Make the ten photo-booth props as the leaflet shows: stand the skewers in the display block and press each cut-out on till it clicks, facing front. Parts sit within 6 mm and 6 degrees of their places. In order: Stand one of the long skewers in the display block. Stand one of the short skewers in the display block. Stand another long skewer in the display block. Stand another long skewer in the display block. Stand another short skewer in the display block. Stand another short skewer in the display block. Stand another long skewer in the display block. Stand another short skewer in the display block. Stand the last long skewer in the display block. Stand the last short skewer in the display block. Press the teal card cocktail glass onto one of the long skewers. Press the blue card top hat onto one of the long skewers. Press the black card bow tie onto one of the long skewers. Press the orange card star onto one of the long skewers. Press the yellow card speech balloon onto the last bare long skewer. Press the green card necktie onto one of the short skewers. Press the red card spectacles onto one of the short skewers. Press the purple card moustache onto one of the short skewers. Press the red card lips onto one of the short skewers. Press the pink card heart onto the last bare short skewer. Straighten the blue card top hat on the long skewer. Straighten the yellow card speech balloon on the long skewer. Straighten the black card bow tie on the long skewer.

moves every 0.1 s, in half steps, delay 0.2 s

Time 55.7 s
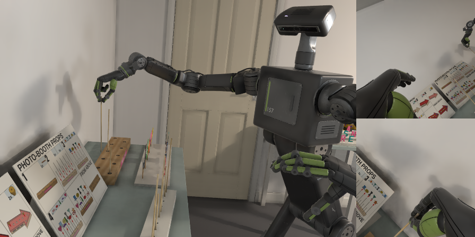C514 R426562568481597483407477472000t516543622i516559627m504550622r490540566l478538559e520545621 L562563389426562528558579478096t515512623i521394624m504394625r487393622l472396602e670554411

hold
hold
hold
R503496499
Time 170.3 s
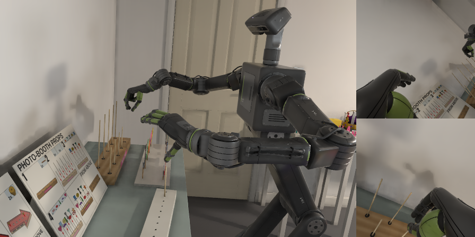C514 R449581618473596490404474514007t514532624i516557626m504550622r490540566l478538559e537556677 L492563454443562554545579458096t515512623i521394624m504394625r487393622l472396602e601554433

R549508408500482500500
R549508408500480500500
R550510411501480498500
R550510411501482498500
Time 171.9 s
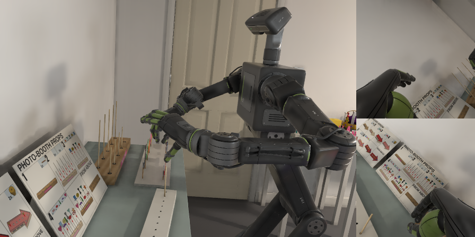C514 R491592536483597481412477459007t514532624i516557626m504550622r490540566l478538559e518570633 L492563453443562554545579458096t515512623i521394624m504394625r487393622l472396602e601554433

R529514450500488500500
R519510469
R510504485498496499500
R505500498
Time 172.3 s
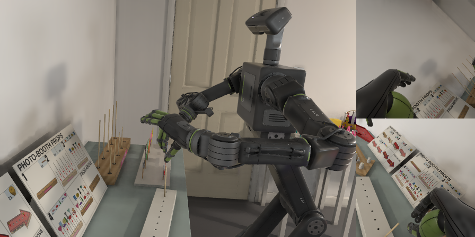C514 R498595522485597480417477450007t514532624i516557626m504550622r490540566l478538559e517572621 L492563453443562554545579458096t515512623i521394624m504394625r487393622l472396602e601554433

hold
hold
hold
hold
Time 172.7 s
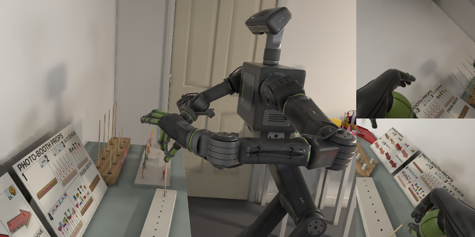C514 R499596520486597479417477449007t514532624i516557626m504550622r490540566l478538559e518573619 L492563454443562554545579458096t515512623i521394624m504394625r487393622l472396602e601554433

R501498503
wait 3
R499512497
R498528492
R499540490499500502500
R498542492
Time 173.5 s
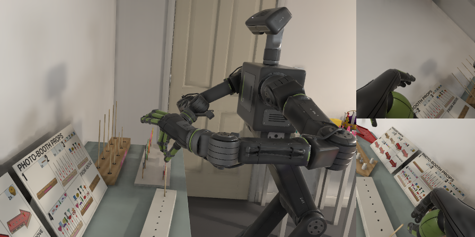C514 R499597520486597479417477449007t514532624i516557626m504550622r490540566l478538559e518573619 L492563454443562554545579458096t515512623i521394624m504394625r487393622l472396602e601554433

R499538497
R502530501
R505528503e505508498
R508524502
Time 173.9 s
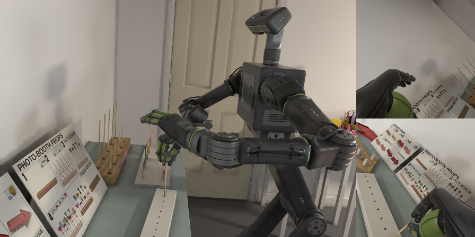C514 R498607518486597479417477449007t514532624i516557626m504550622r490540566l478538559e521578618 L492563453443562554545579458096t515512623i521394624m504394625r487393622l472396602e601554433

R508522502
R508518502
R505510503
hold
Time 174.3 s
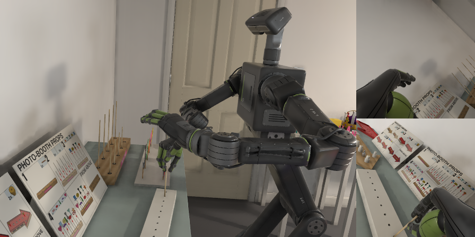C514 R499613518486597479417476449007t514532624i516557626m504550622r490540566l478538559e522580619 L492563454443562554545579458096t515512623i521394624m504394625r487393622l472396602e601554433

hold
hold
Rt501507498
hold
Rt501507498
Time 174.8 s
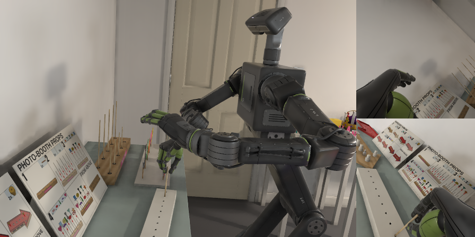C514 R499614518486597479417476449007t514532624i516557626m504550622r490540566l478538559e523581619 L492563454443562554545579458096t515512623i521394624m504394625r487393622l472396602e601554433

Rt501505499
Rt501504499
Rt500504499
Rt500504499
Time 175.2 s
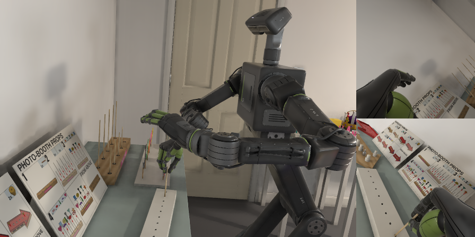C514 R499614518486597479417476449000t515538623i516557626m504550622r490540566l478538559e523581619 L492563454443562554545579458096t515512623i521394624m504394625r487393622l472396602e601554433

Ri500499500
Rt500502500
hold
hold
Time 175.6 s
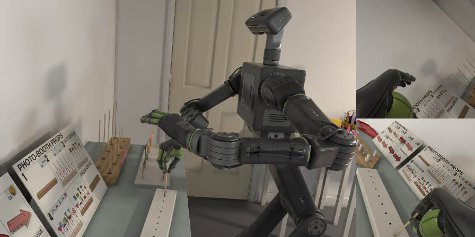C514 R499614518486597479417476449000t516541622i516558626m504551622r490540566l478538559e523581619 L492563454443562554545579458096t515512623i521394624m504394625r487393622l472396602e601554433

R504484500
R507466499
R514448508500502500500
R519438519500504500500e486478501
R520434547500506500500e486476522
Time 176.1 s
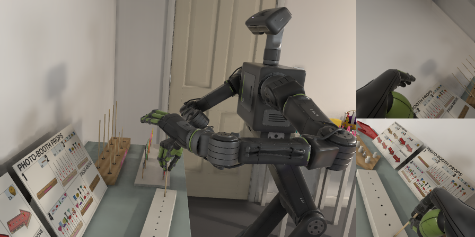C514 R500610518485597479417476449000t516541623i516558626m504551622r490540566l478538559e522580618 L492563454443562554545579458096t515512623i521394624m504394625r487393622l472396602e601554433

R519438574500508500500e490480544
R510444592500510500500e494484562
R497452598500510500500e498480572
R486458602500510500500
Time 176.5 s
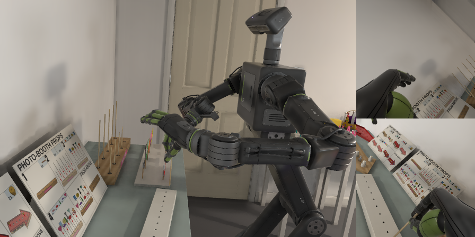C514 R504597527484596479415476453000t516541623i516558626m504551622r490540566l478538559e520575624 L492563453443562554545579458096t515512623i521394624m504394625r487393622l472396602e601554433

R479462602500510500500
R475466602501508498500
R473468601501508498500e524468595
R470472602500510500500e533464595
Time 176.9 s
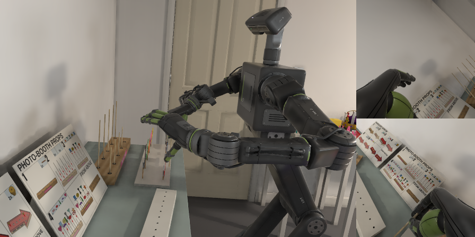C514 R501588549482596480412475460000t516541623i516558626m504551622r490540566l478538559e521571642 L492563454443562554545579458096t515512623i521394624m504394625r487393622l472396602e601554433

R469474604500510500500e543464593
R467476603500510500500e550464588
R464478601500510500500e555462584
R461480602498510499500
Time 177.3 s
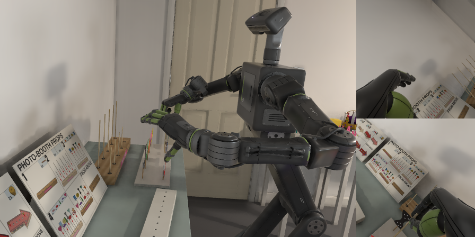C514 R494582571482596481409476466000t516541623i516558626m504551622r490540566l478538559e529564663 L492563454443562554545579458096t515512623i521394624m504394625r487393622l472396602e601554433

R459482601498510499500
R459484601500510500500
R458486600499510502500
R456488599499510502500
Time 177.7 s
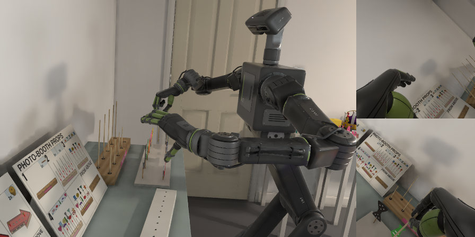C514 R487578590481596482407476472000t516541623i516558626m504551622r490540566l478538559e542556680 L492563454443562554545579458096t515512623i521394624m504394625r487393622l472396602e601554433

R456490599500510500500
R453492600500510500500
R452494597499510502500
R448496597499510502500
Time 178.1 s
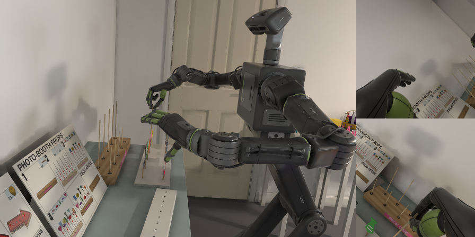C514 R475575615479596483405476480000t516541623i516558626m504551622r490540566l478538559e554549690 L492563454443562554545579458096t515512623i521394624m504394625r487393622l472396602e601554433

R447500594500510500500
R445506591500510500500e501490503
R441510589499510502500
R438518587499510502500
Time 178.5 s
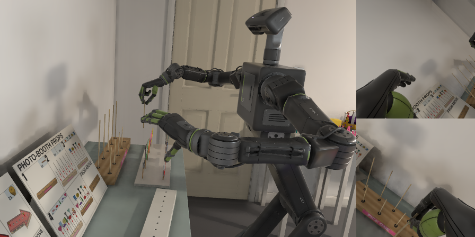C514 R465575633478596484404476486000t516541623i516558626m504551622r490540566l478538559e559545692 L492563454443562554545579458096t515512623i521394624m504394625r487393622l472396602e601554433

R434528576499508502500
R436540556500508500500
R442546537502508501500
R457540518502508501500
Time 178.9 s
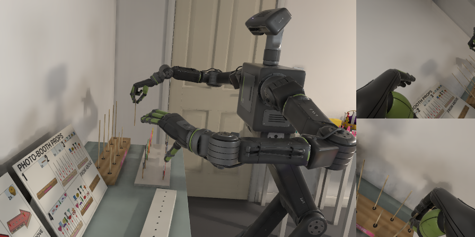C514 R449579654477596484403475494000t516541623i516558626m504551622r490540566l478538559e555547691 L492563454443562554545579458096t515512623i521394624m504394625r487393622l472396602e601554433

R474528502
R490514497
hold
hold
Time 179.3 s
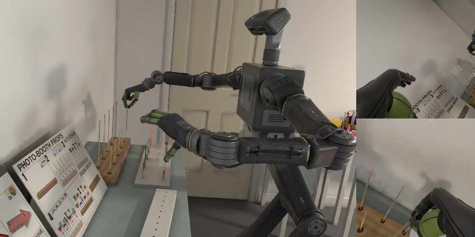C514 R439588659476596486403476498000t516541623i516558626m504551622r490540566l478538559e548551686 L492563454443562554545578458096t515512623i521394624m504394625r487393622l472396602e601554433

R502498501
R500502500
R498514499502500501500
R498528499504500502500
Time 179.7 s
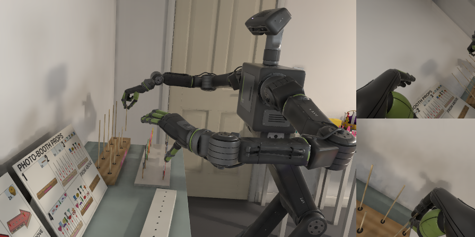C514 R438588659476596486403476498000t516541623i516558626m504551622r490540566l478538559e548552686 L492563454443562554545579458096t515512623i521394624m504394625r487393622l472396602e601554433

R498536499504500502500
R500540500
R500542500
R502538501
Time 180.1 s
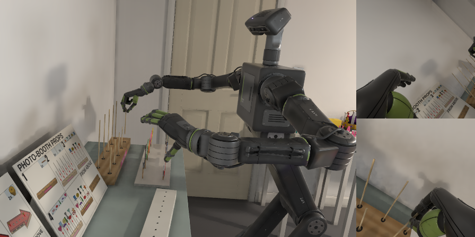C514 R437594659475596488403475498000t516541623i516558626m504551622r490540566l478538559e547554685 L492563454443562554545579458096t515512623i521394624m504394625r487393622l472396602e601554433

R502534501
R502530501
R502530501
R502530501
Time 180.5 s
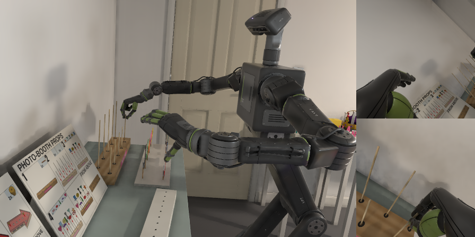C514 R437603659475596488403475498000t516541623i516558626m504551622r490540566l478538559e547557683 L492563454443562554545579458096t515512623i521394624m504394625r487393622l472396602e601554433

R502526501
R502522501
R502512501
hold
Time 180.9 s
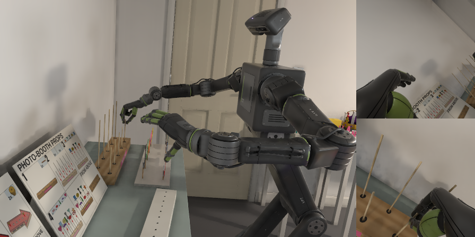C514 R437610659475596488403475498000t516541623i516558626m504551622r490540566l478538559e546560682 L492563454443562554545579458096t515512623i521394624m504394625r487393622l472396602e601554433

hold
hold
Rt500498500i501500500
Rt500499499i501500500
Rt501499499i499500500
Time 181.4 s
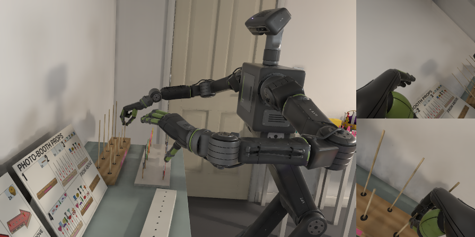C514 R437612659475596488403475498000t516541623i516558626m504551622r490540566l478538559e546560682 L492563454443562554545579458096t515512623i521394624m504394625r487393622l472396602e601554433

Rt500498500i499500500
hold
hold
hold
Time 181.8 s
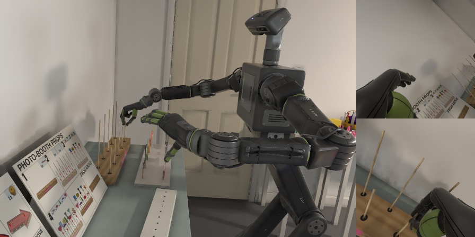C514 R437611659475596488403475498000t516539622i516558626m504550622r490540566l478538559e546560682 L492563454443562554545579458096t515512623i521394624m504394625r487393622l472396602e601554433

Rt500499501
hold
Rt500499501
Rt499498501
Rt499497501
R503494499
R503480499
R504464500
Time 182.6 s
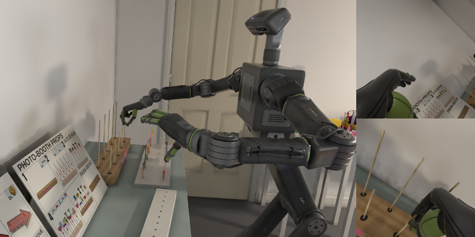C514 R437611659475596488403475498003t515536624i516558626m504550622r490540566l478538559e546560682 L492563454443562554545579458096t515512623i521394624m504394625r487393622l472396602e601554433

R517454498503500499500
R531456494502500496500
R555472486503500495500
R578490481504500493500
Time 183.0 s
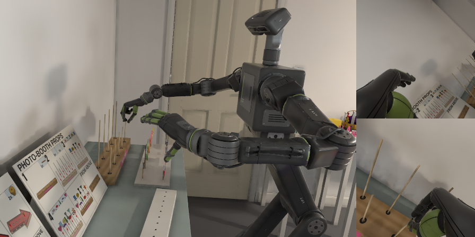C514 R438605658475596489403475498005t515534624i516558626m504550622r490540566l478538559e548558684 L492563454443562554545579458096t515512623i521394624m504394625r487393622l472396602e601554433

R592500477505502491500
R599504476506502489500e553468528
R602508475506500489500e552464526
R599510476504500488500e548466521
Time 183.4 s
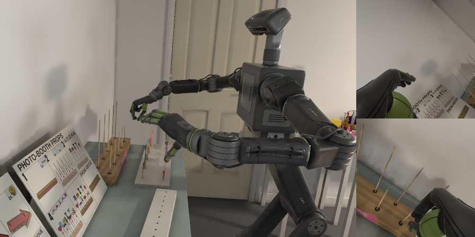C514 R454602655480598492402480498005t515534624i516558626m504550622r490540566l478538559e558553690 L492563454443562554545579458096t515512623i521394624m504394625r487393622l472396602e601554433

R600510474504500488500e545468517
R599510476506500489500e542464516
R592510477505502491500
R581508480502502492500
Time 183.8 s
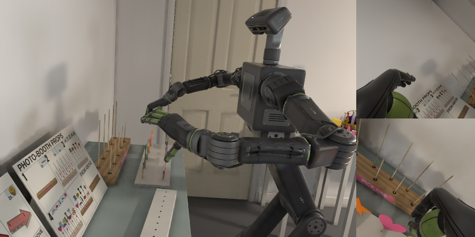C514 R476604649487599497401487498005t515534624i516558626m504550622r490540566l478538559e569545695 L492563454443562554545579458096t515512623i521394624m504394625r487393622l472396602e601554433

R560508485502500492500
R539506491
R520504497502500496500
R507500499501500498500
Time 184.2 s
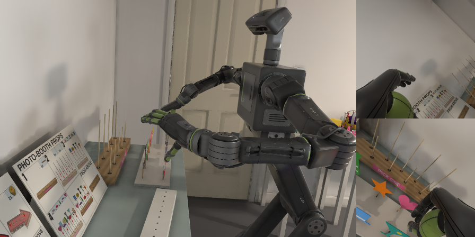C514 R493606645492600500400492498005t515534624i516558626m504550622r490540566l478538559e575539697 L492563454443562554545579458096t515512623i521394624m504394625r487393622l472396602e601554433

hold
hold
hold
Rt500495501i500507501m500503501
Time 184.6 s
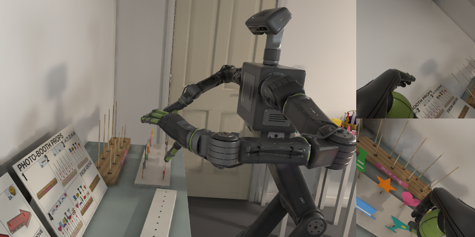C514 R496607644494600500400494498005t515534624i516558626m504550622r490540566l478538559e576538697 L492563454443562554545579458096t515512623i521394624m504394625r487393622l472396602e601554433

Rt500481503i501523503m499517505
Rt500465501i504535501m500532506
Rt501461498i506536497m500545502
Rt501471496i506526495m503540498
Ri505515497
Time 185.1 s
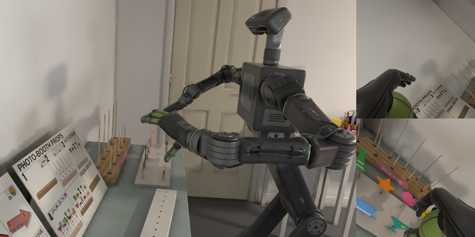C514 R496607644494600500400494498055t515510627i518586629m503574628r490540566l478538559e576538697 L492563454443562554545579458096t515512623i521394624m504394625r487393622l472396602e601554433

hold
hold
R504516497t500505501i500494501m500494500
R507536495t500511501i500484501m500488500
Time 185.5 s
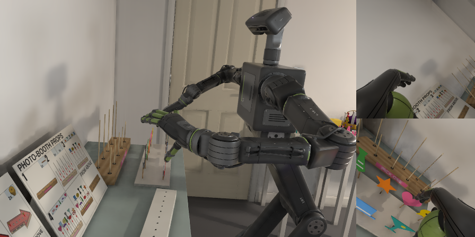C514 R496607644494600500400494498096t515488623i524605624m506606625r490540566l478538559e576538697 L492563454443562554545579458096t515512623i521394624m504394625r487393622l472396602e601554433

R506550497t500515501i500485501m500488500
R505556498t500512500i500488500m500488500
R502548501t499511500i500488500m500488500
R502534501t499513500i500488500m500488500
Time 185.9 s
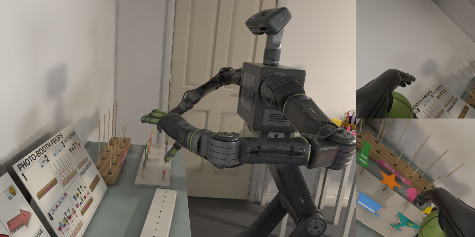C514 R496615643494600500400494498076t516501625i524590625m506594625r490540566l478538559e574541697 L492563454443562554545579458096t515512623i521394624m504394625r487393622l472396602e601554433

R502516501t500513500i500488500m500488500
Rt500511500i500488500m500488500
Rt500510500i500488500m500488500
Rt500509500i500489500m500488500
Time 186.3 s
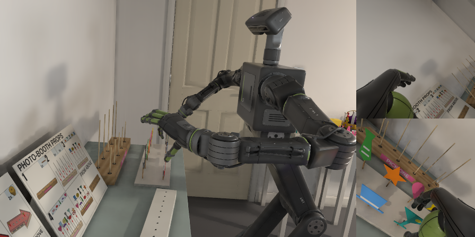C514 R496621643494600500400494498050t515514625i524577625m506581625r490540566l478538559e573545696 L492563454443562554545579458096t515512623i521394624m504394625r487393622l472396602e601554433

Rt500503500i500494500m500495500
Rt500504500i500494500m500495500
Rt500504500i500494500m500495500
Rt500505500i500494500
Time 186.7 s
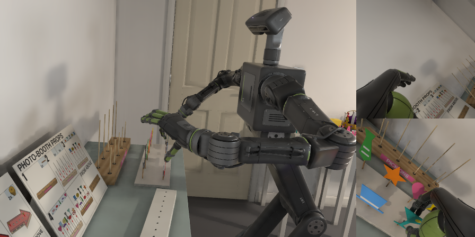C514 R496621643494600500400494498027t515524625i524563626m506568625r490540566l478538559e573545696 L492563454443562554545579458096t515512623i521394624m504394625r487393622l472396602e601554433

Rt500506500i500494500m500495500
Rt500506500i500494500m500495500
Rt500506500i500494500m500495500
Rt500506500i500495500m500494500
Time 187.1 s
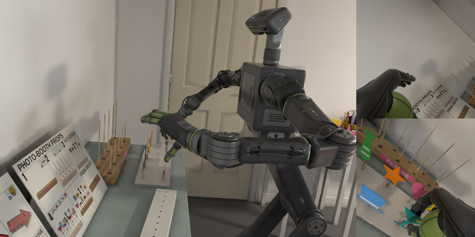C514 R496621643494600500400494498014t515530625i524556626m506562626r490540566l478538559e573545696 L492563454443562554545579458096t515512623i521394624m504394625r487393622l472396602e601554433

Rt500506500m500494500
Rt500506500m500494500
Rt500506499m500495499
Rt500502499i499496499m500498499
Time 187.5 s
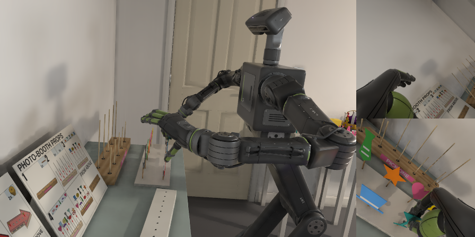C514 R496621643494600500400494498001t515537625i524552626m506555626r490540566l478538559e573545696 L492563454443562554545579458096t515512623i521394624m504394625r487393622l472396602e601554433

Rt501506498i499494498m500497498r500500499l501501499
Rt501511496i498492497m500494497r500500497l501501498
Rt501514495i498492497m500493496l501501497
R502496501r500500497
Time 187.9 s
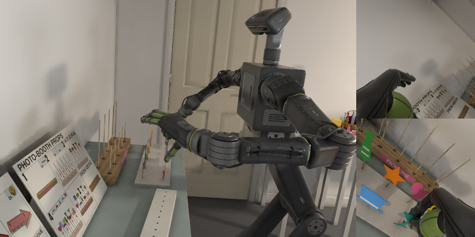C514 R496621643494600500400494498000t515538625i524550626m506554626r490540566l479539559e573545696 L492563454443562554545579458096t515512623i521394624m504394625r487393622l472396602e601554433

R502480501r500500497l500500498
R502460501i497492497r500500497l500500498
R495440502t502513495r500500497l500500498
R484424500
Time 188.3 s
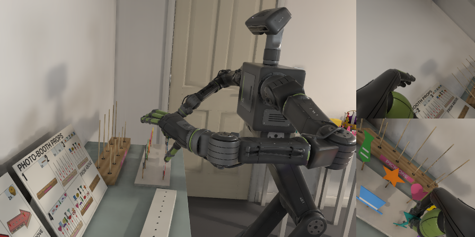C514 R496619643494600500400494498000t515539624i525549625m507553625r490540562l479540556e573545696 L492563454443562554545579458096t515512623i521394624m504394625r487393622l472396602e601554433

R463418501i497493497r500500497l500501498
R445418500
R436420502
R428424502499500497500i499496498r500501498l500501498
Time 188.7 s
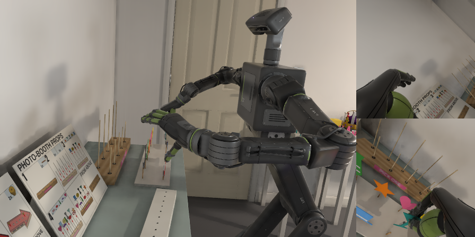C514 R492605644494600500400494498000t515539624i524548625m507553625r490540560l479540554e574541697 L492563454443562554545579458096t515512623i521394624m504394625r487393622l472396602e601554433

R424430502
R422430501e434520476
R422434501t504515496r499501499e429510471
R421436503502500501500
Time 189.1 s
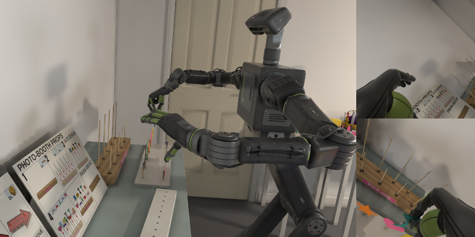C514 R475586644495600500400495498000t514538624i524547625m507553625r491541557l478541551e563546694 L492563454443562554545579458096t515512623i521394624m504394625r487393622l472396602e601554433

R419438502
R417438503500500500500t504515495r500502499
R418440504
R417440503502500501500
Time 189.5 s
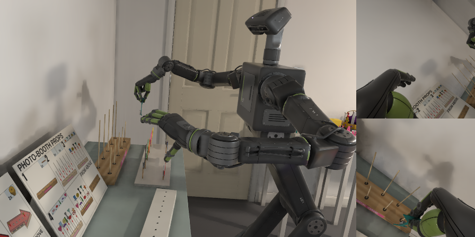C514 R456573644496600500400496498000t514538625i524547625m507553625r490542556l478541551e547548686 L492563454443562554545579458096t515512623i521394624m504394625r487393622l472396602e601554433

R417442503502500501500
R417444503
R421450503502500501500
R432456504
